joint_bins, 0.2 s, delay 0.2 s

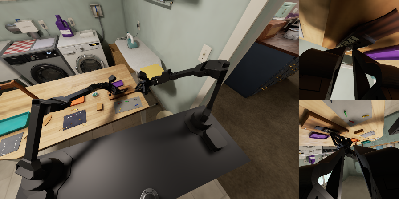R joints 37 11 117 94 27 -116, 408 -97 158, 32 80 -51, -94 34 -5, 20. L joints 35 49 66 41 31 -57, 564 33 42, 31 -63 -71, 89 46 -2, 14. Camera -135 -24 701, 60 -20 -78, -32 -95 0

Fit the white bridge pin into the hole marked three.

128 128 128 128 128 128 77 128 128 122 119 136 139 80
